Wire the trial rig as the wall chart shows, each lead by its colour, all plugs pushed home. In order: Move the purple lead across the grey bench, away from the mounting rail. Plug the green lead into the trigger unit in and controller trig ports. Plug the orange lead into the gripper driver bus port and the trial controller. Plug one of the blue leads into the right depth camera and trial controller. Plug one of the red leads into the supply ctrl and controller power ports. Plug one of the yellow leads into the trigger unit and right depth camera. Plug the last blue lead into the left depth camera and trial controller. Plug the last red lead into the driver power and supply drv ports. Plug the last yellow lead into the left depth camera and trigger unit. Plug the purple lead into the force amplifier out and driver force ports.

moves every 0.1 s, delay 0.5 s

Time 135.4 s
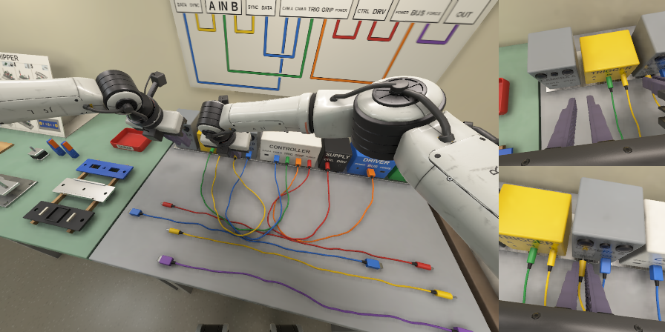C548 R489612369510587548598500479011e546532304 L447597368510587549598500480020e388522283 E500548

R502500510
R502500511
R503500512
R502500511
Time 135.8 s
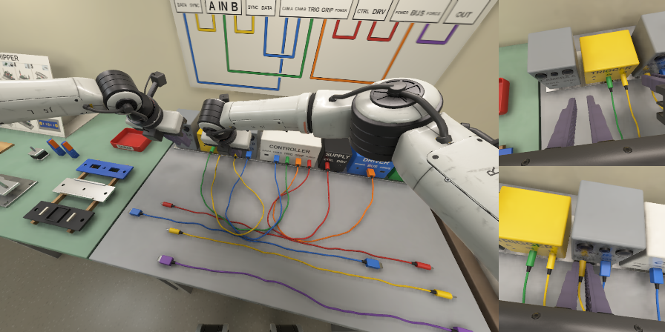C548 R489612370510587548598500480011e546532304 L447597368510587549598500480020e388523283 E500548

R503500513
R500501501500500500500
R500501501502500500500
hold
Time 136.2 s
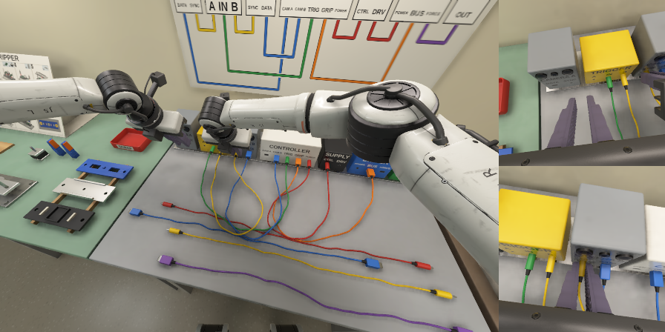C548 R489612371511588547598499479011e545533304 L447597368510587549598500480020e388523283 E500548

hold
hold
hold
R500500501501499501500
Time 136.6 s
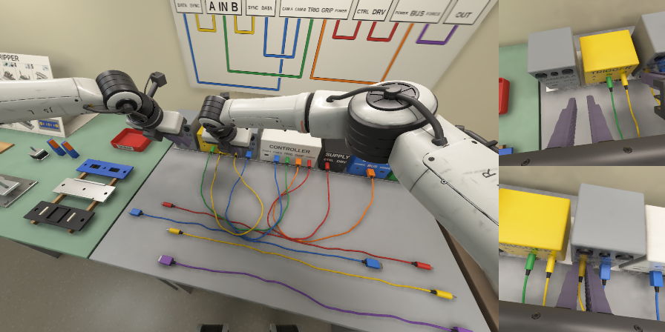C548 R489612371511587547598499479011e545533304 L447597367510587549598500480020e388522283 E500548

hold
hold
hold
R500500501500500500515 L498500498500498500510
R500498500500500500509 L497500495500495500500
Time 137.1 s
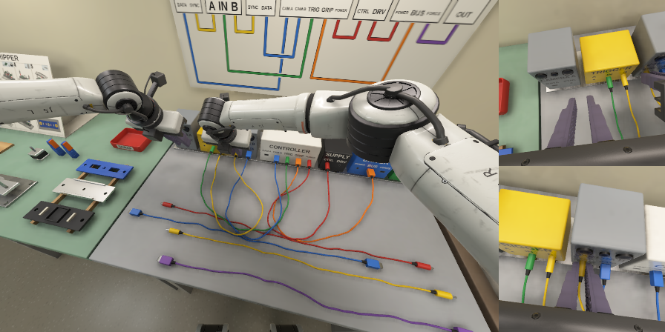C548 R489612371511587548598499479011e546533304 L447597368510587549598500480020e388523283 E500548

R499489498 L495500491500492500500
R500478494501501500500 L493500486500489500500
R505466486501503500500 L491499483500487500500
R513468476500507500510 L490499482500486500500
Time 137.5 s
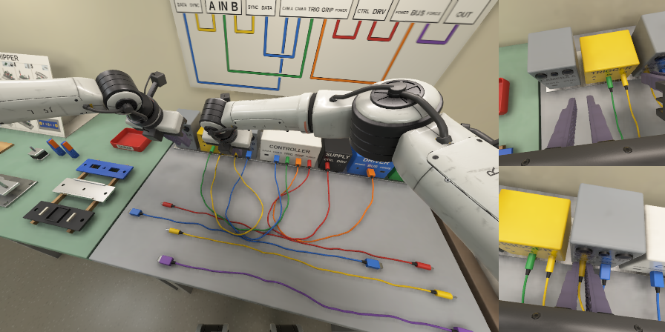C548 R489612371510587548598500480011e546533304 L447597368510587549598500480020e388522283 E500548

R523482473500512499500 L490501483500485500500
R531494468500516499500 L490501482500485500500
R534499466500518500500 L490500481500485500500
R535500466499519500500 L490500482499485500500
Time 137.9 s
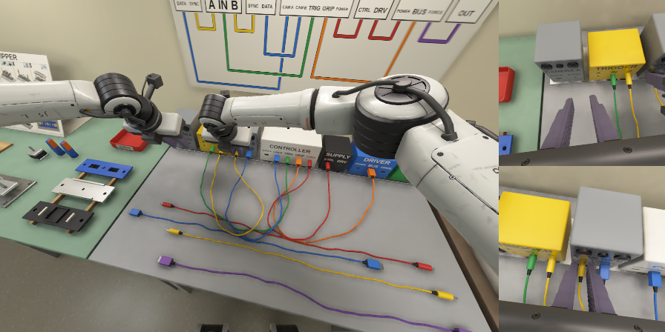C548 R489608370510587548598500479020e547530303 L445597363504587549600500491030e387522281 E500548

R535500466499519499500 L490500483499485501500
R535500465499519499500 L490501482500484501500
R535500465499519499500 L491501481500484500500
R534500465499519499500 L490502481499485500500
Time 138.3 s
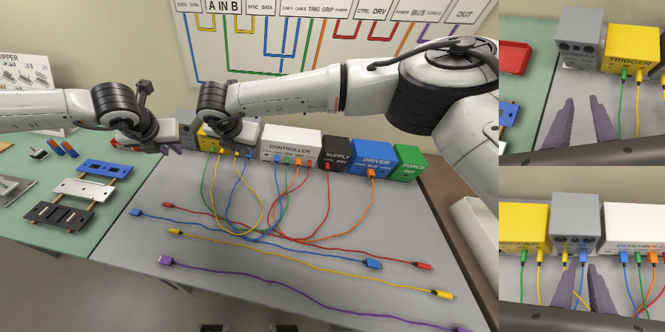C548 R498599358518587547593500464030e556521304 L440597356493586550599500514030e385522280 E500548

R534500465499519499500 L490503482499485500500e503496502
R535500466499519500500 L490504482500485500500e503497502
R535500465499519500500 L491503483500485500500
R535500465499519499500 L490505483499485500500
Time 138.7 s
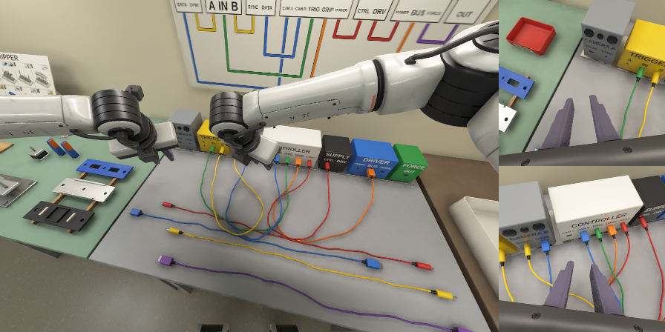C548 R513598344529587540580501440030e564518304 L436597348481586547593500537030e385521280 E500548

R534501466499519499500 L490506483499485500500
R534504466499518499500e520492493 L491507482500485500500
R534506465499518499500e519486491 L491507483500484501500
R534508465500519499500 L491508483500484501500
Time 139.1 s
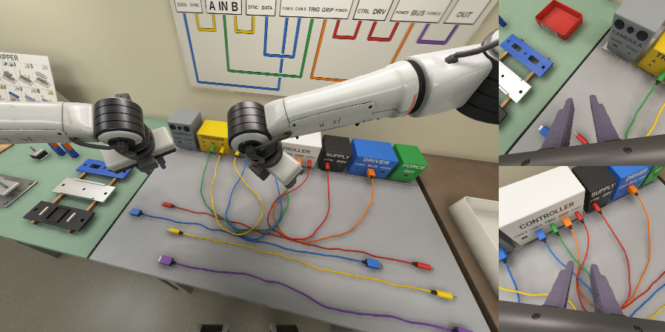C548 R528598329539587531561501420030e573517303 L432598340471586541582500557030e386520280 E500548

R533511466499519500500 L491509484500485500500
R533513467499519500500 L491510484499485500500
R532514468499518499500 L491510484499485500500
R531516469499517499500 L492511485500485500500
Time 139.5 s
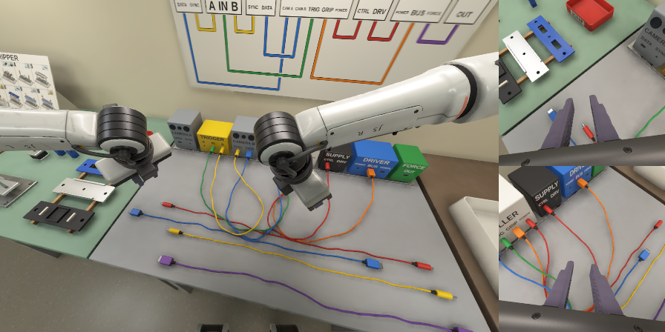C548 R545599312547587517534501406030e585514299 L427601331462587532564500576030e386522281 E500548

R528515472500516500500 L492511485500485500500
R524512475500514500500 L493510487500487500500
R517509482500510500500 L494508491500490500500
R510505490500506500500 L496505494500494500500
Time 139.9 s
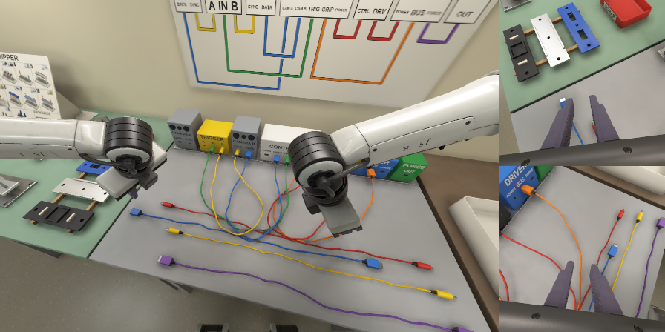C548 R558602299549587505509501400030e594515296 L424604325456587524547500588030e387524282 E500548

R504502495 L498503497500497500500
R501501498499501499500 L500501499
hold
R500500501500500500500
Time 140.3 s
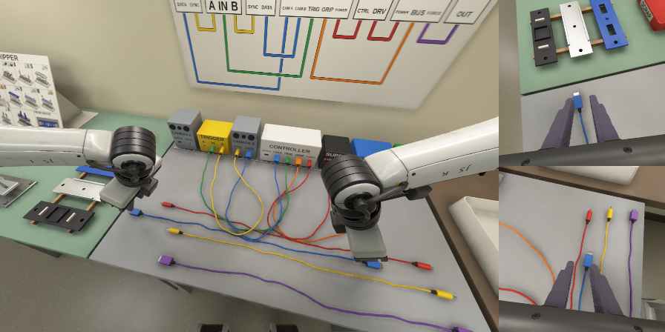C548 R571609286549587492483500401030e608521289 L420609318452587513525500597030e386528282 E500548

R500501500 L500501500
R503505500e502499499 L498506501
R506511500 L496513501
R506515500 L495517501
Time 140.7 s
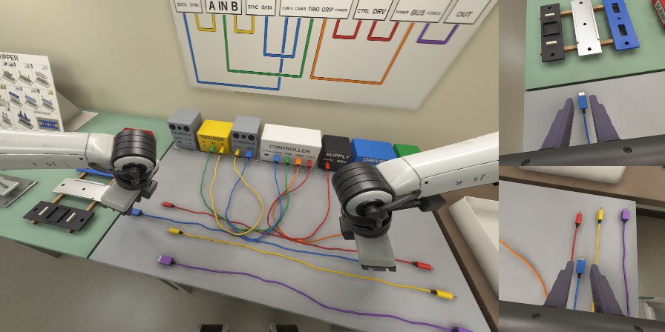C548 R573610284549586490479500402030e608521289 L419610316451587511521500598030e387528282 E500548

R504517499 L497517500
R502514500 L498515501
R500510500 L499511500
R500506500 L500506500
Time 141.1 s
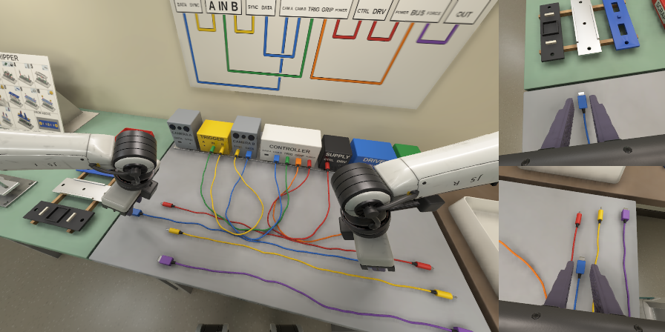C548 R574611284549587490479500402030e609522289 L419612317451587511521500598030e386529282 E500548

R500502500 L501502500
hold
R500500500500500501470 L500500500499500500470
hold
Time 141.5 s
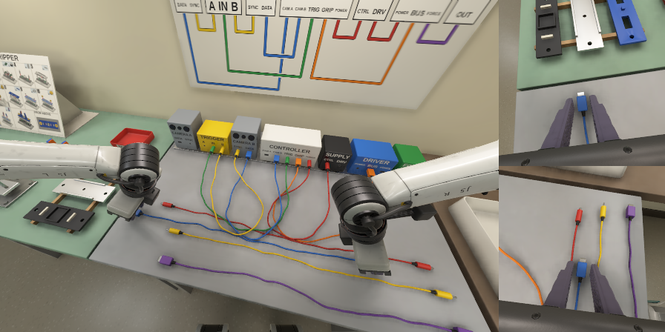C548 R576619284549586490479500402030e609526289 L417619317451586510521500598030e387533283 E500548

hold
hold
hold
hold
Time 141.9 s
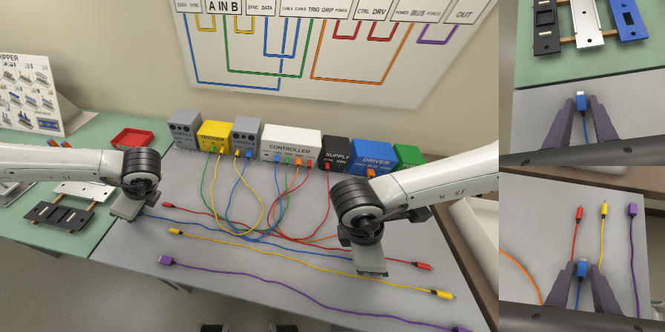C548 R575620284549587490479500402030e609526289 L417620317451587511521500598030e387533283 E500548

hold
hold
R498489499500499500500 L501489499500502500500
R497477498500497500500 L502477497500504500500
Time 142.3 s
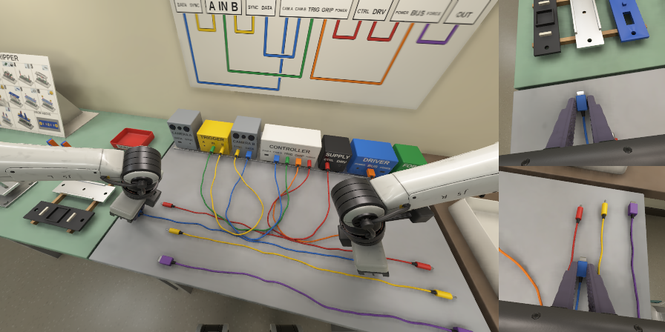C548 R576620284548587490479500402017e609526289 L417620317451587510521501598017e387533283 E500548

R495465497500494500500 L503464494500505500500
R493457496500493499500e497473496 L503456491500507500500e490477489
R489452494500492499500e493469498 L503453485500508500500e490476485
R485454495499491499500e489471500 L503456480500508500500
R483465508499489499500 L505465489499510501500
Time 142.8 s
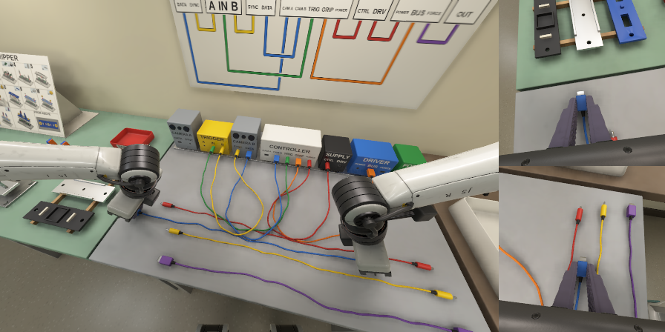C548 R575615283548587491482500402017e610523288 L418616316452587512524500597017e386531282 E500548

R483478523499487499500 L506476502499512501500
R485491534500484500500 L506489516499515501500
R488500539500483500500 L505499524500517500500
R489503540500482500500 L505503527501518500500
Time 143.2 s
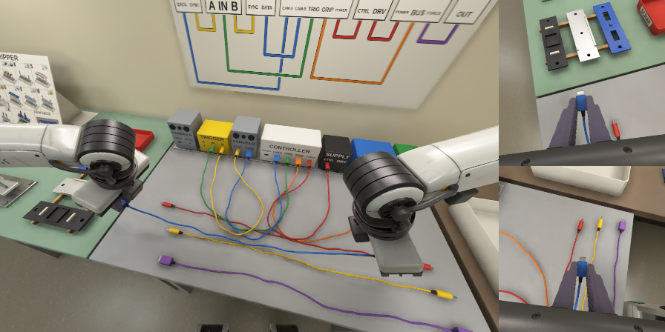C548 R570595282549587498494501400017e607511287 L420596310454587518536499593017e381521275 E500548

R488504540501482500500e493499505 L505504528501518500500
R486504539501482501500 L504504527500518500500
R484503538501482500500 L504504527500518499500
R481504537501481500500 L505504527501519499500
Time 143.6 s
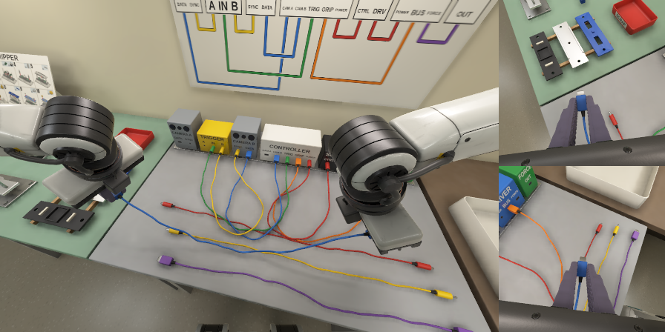C548 R564589292549587507514500401017e603508289 L422589314457587526552501585017e380519273 E500548

R479504535500481500500 L504504527501519500500
R476504533500482501500 L504503527501518500500
R473504531501482501500 L505503527501518500500e497500496
R471504528501482500500 L505503527500518500500
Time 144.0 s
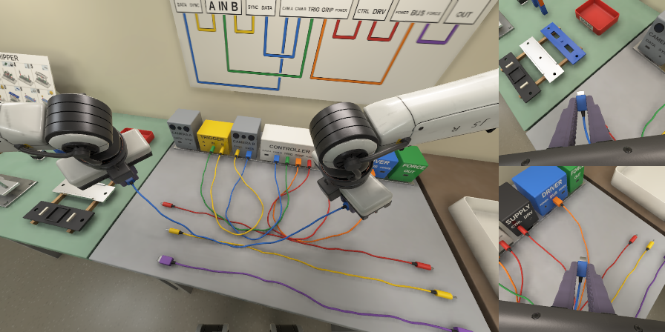C548 R557591312545587521543500410017e598509292 L424591328467587537576501565017e379521272 E500548

R469504526500482500500 L504503526500518499500
R467504525500482501500 L505504526500518499500
R466504523501482501500 L504504527501518500500
R465504522501482501500 L505503527501518500500
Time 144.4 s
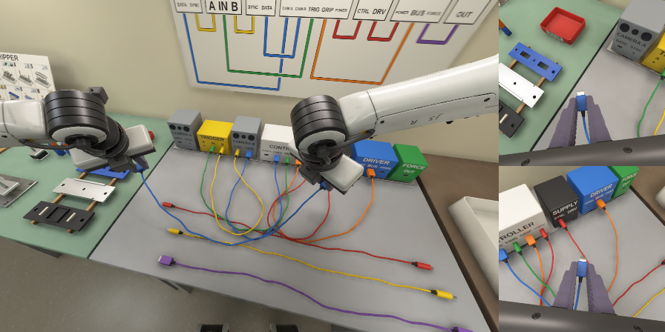C548 R548593325539587531564499423017e594510295 L426593338478587545590500544017e377522270 E500548

R465504522500482501500 L505503527501518500500
R465504522500482500500 L504505526500519500500
R467506522500482500500 L504507526500518500500
R473514523501486501500 L505515526501513500500
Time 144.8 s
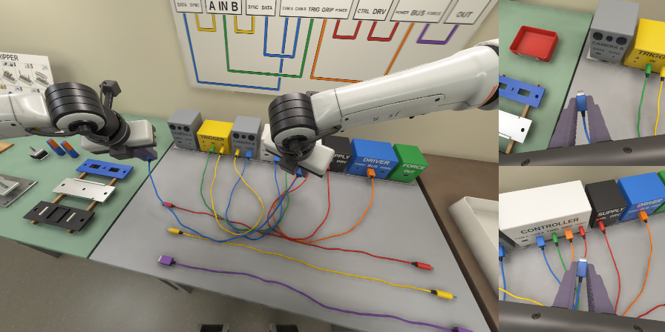C548 R532595337527587542584499446017e584512299 L428595352493587549599500515017e377523270 E500548

R481524523501490501500 L505524525501508500500e512507516
R492530522e489516505 L505530522501504500500
R501529520 L504529520
R505520519 L504521518
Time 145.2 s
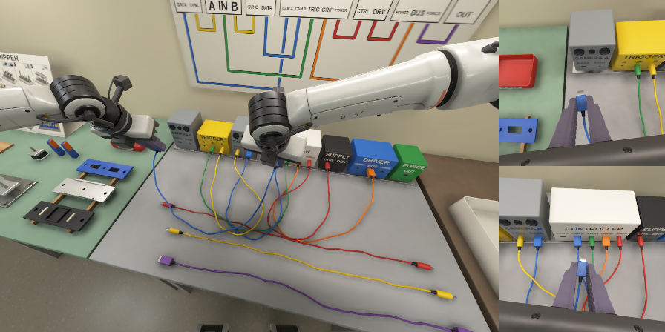C548 R517597347515587547596499471017e577515302 L430597363507587549599500487017e379525273 E500548

R506511518 L504511517
R503504510 L503503510
R501500503500500500500 L501500503
R500499500
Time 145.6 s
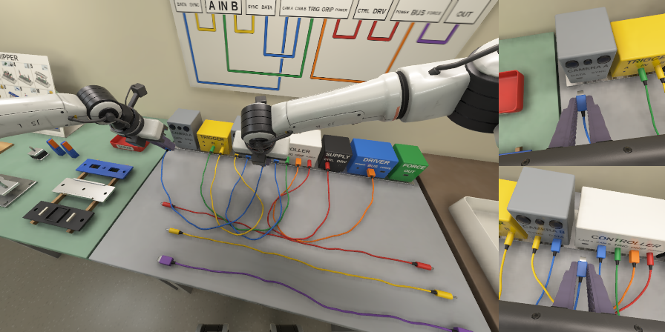C548 R512608357511587549598499480017e572522304 L432609374511587549598500479017e385529281 E500548

hold
L500501500
L500502501
L500502503
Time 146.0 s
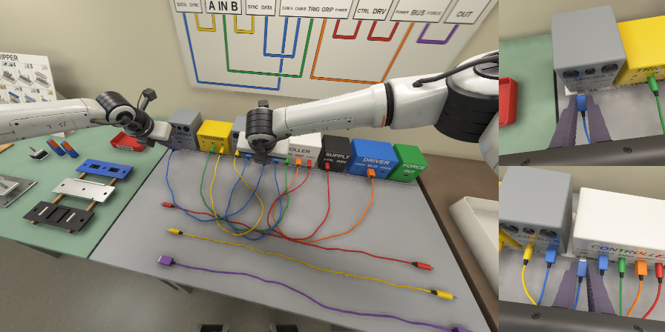C548 R514611362510587549598500480017e572525304 L433612378510586549598500480017e388531284 E500548

L500501504
L501500504
L502500504
L501500505
L500500505
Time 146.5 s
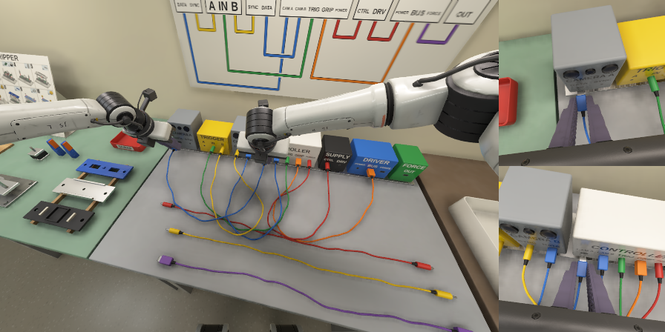C548 R514611362510587549598500480017e572524304 L433612379510586549598500480017e388531284 E500548

L501500505
L501500506
L501500508
L501500509
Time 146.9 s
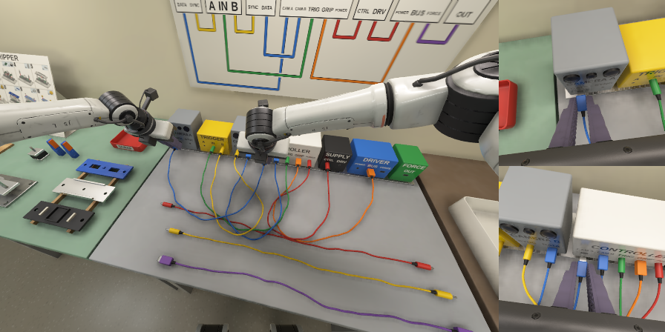C548 R514611362510587549598500480017e572524304 L433612381511586549598500480017e390531286 E500548

L502501510
L502501510
L502501510
L502501512
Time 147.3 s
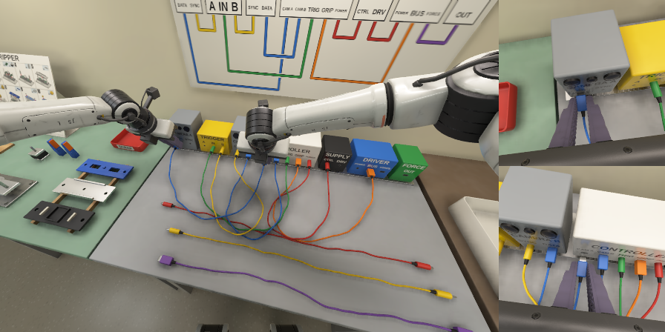C548 R514611362510587549598500480017e572525305 L433612382510587549598500479017e391532287 E500548

L500501501501500500500
hold
hold
hold
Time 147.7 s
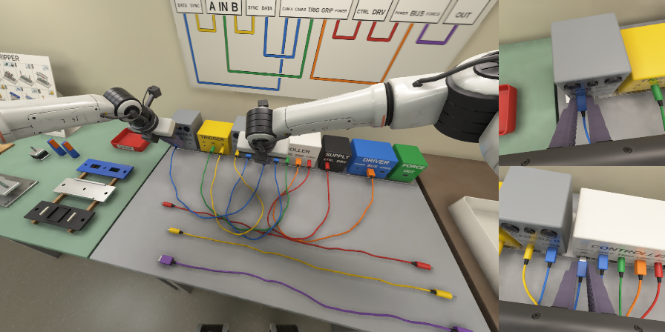C548 R514611362510587549598500480017e572525305 L434612383510587548598500480017e393532289 E500548

hold
hold
L500500502501500499500
L500500501
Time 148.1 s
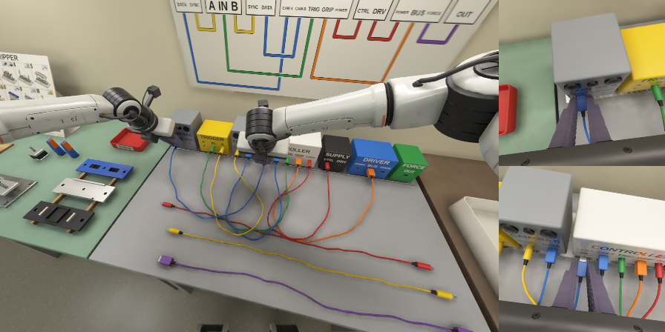C548 R514611362510587549598500480017e572524304 L433612383510587548598500480017e392532287 E500548

hold
hold
R500500501
R500500502
R501501503
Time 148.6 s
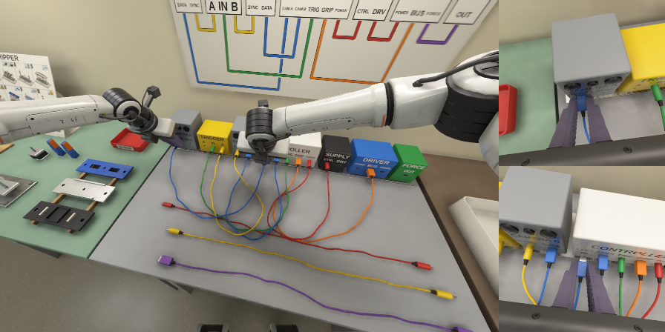C548 R514611362510587549598500480017e572524304 L433612383511587549598499480017e392532287 E500548

R501501504
R501500505
R501500505
R501500505
R501500505
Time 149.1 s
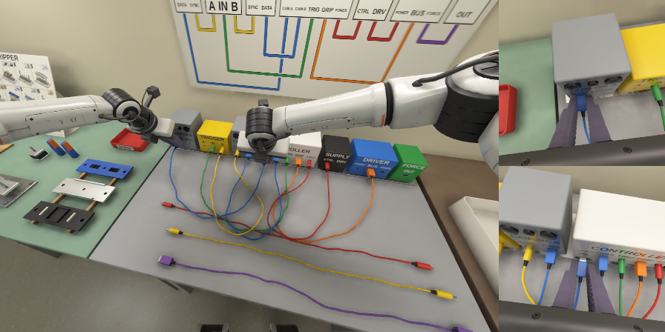C548 R514611362510587549598500480017e572525304 L433612383511587549598499480017e392532287 E500548

R501500506
R501500508
R501500509
R502500510
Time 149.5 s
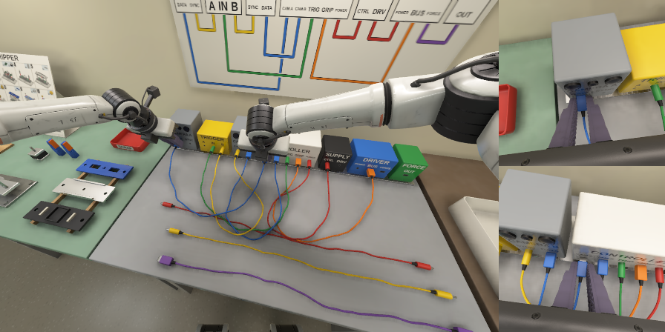C548 R514611364511587548598500480017e572525305 L433612383511587549598499480017e392532287 E500548

R502500511
R502500511
R502500512
R502500514
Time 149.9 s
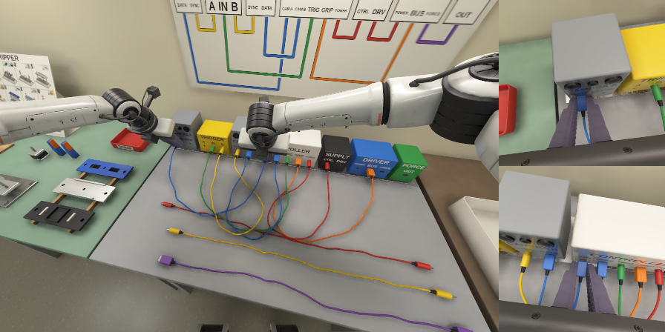C548 R514611365511587547598499479017e571525305 L433612383511587549598499480017e392532287 E500548

R500501501501500500500 L500501501
R500501501502500500500
hold
hold
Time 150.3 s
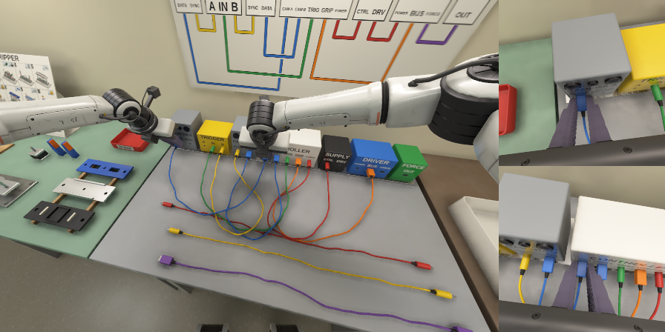C548 R515611367511588547598499479017e571526305 L433612383511587549598499480017e392532288 E500548

hold
hold
R499500501502500501500
hold
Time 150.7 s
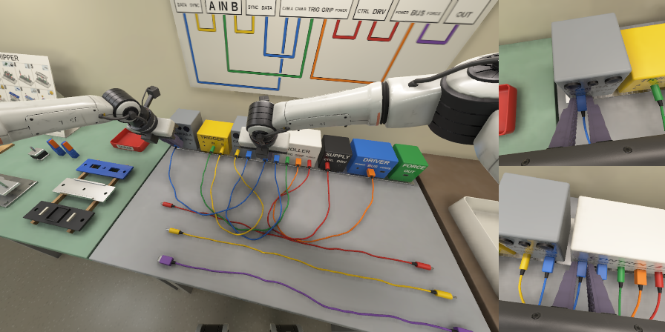C548 R515611366511587548598499479017e571526305 L433612383511587549598499480017e391532287 E500548

hold
R499500501500500500514 L500501501500500500515
R499500501500500500508 L500501501500500500508
hold
hold
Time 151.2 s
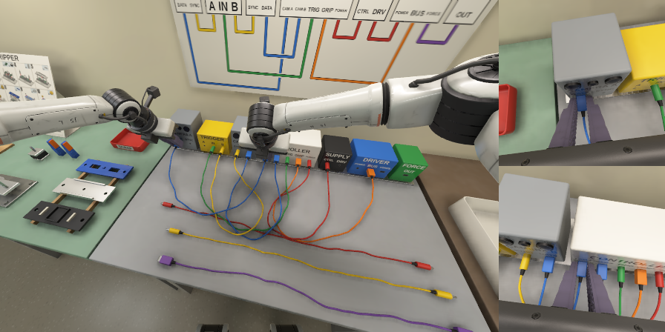C548 R515611366511587549598500479017e571526305 L433612383511587549598499480017e391532287 E500548

hold
hold
R500499499 L500499499
R500494498 L499489497
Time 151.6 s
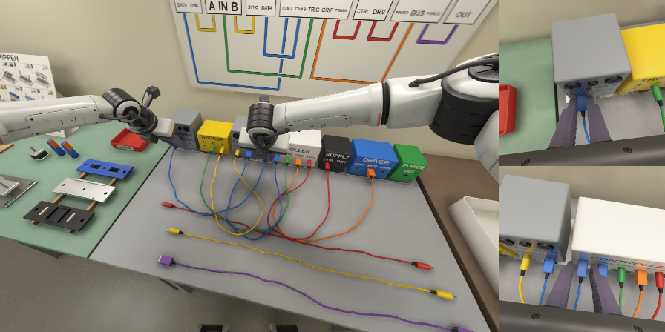C548 R514611366511587549598500479031e571525305 L433612383511587549598499480024e392532287 E500548

R500486497 L498478494
R500479494 L499471486500496500500
R502475492 L499471477500492500500
R508477489500504500500 L500480472500487500500
R515481485500508500500 L500490469499483500500
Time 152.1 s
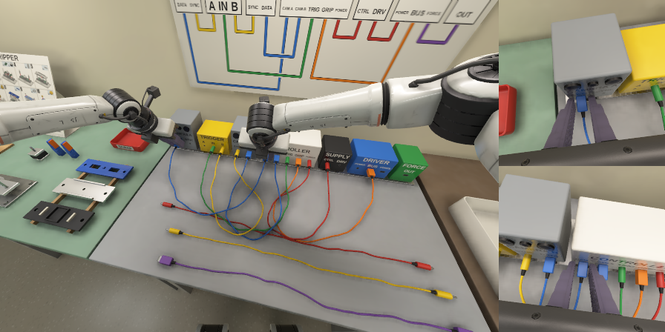C548 R514611366510587549598500479025e571525304 L433612383511587549598499480025e391531286 E500548

R520488484500511500500 L500495468499482500500
R522494484499512499500 L500496468499482500500
R523496483499513499500 L500497468499481500500
R523496483500513500500 L500497468499481500500e503492501
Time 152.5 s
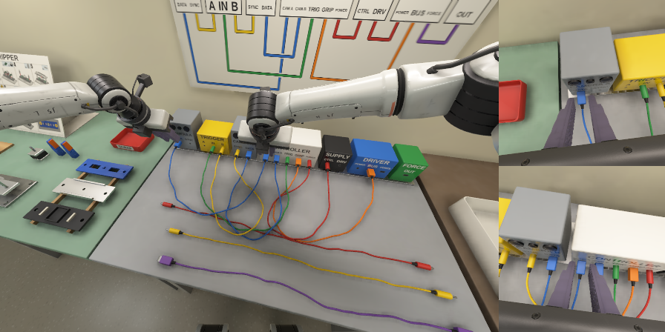C548 R515603364510587549598500479025e574520303 L433601377508586550599499486025e387526282 E500548

R523496483500513500500 L500496468500481501500
R523496483500513500500 L501495468499481501500
R523496483500513499500 L501496468499481500500
R523496483499513499500 L500496468499481500500
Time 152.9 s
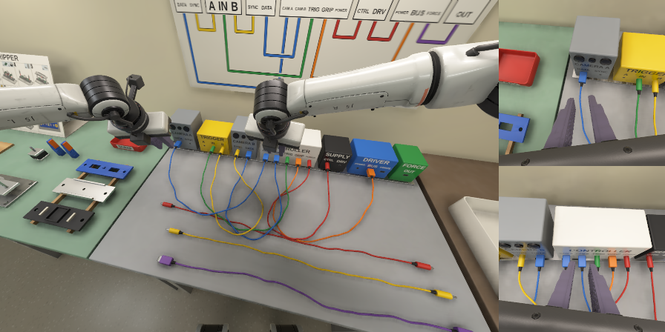C548 R524597356519587546593500463025e579515301 L433597361493587550599499516025e384523278 E500548

R523495484499512500500 L500496468499481500500
R522495484500512500500 L500496468499482500500
R519497486500511500500 L500496471500483500500
R515498489499509500500 L500497476500486500500
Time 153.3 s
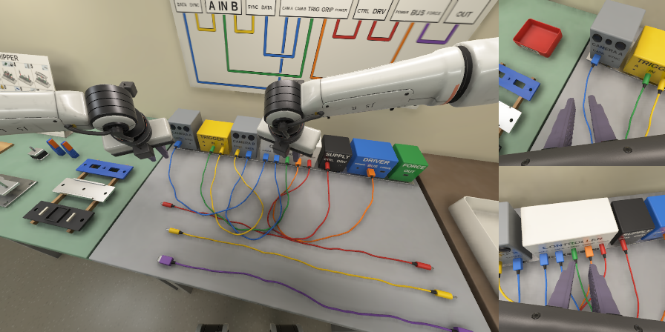C548 R534595348527586542584500445025e585513299 L433595347478586545590500544025e385520279 E500548

R511498492499506499500 L501499484499490500500
R507498495500504499500 L500499491499494500500
R504499497500503500500 L500500494499497500500
R503499498 L500500496500498500500
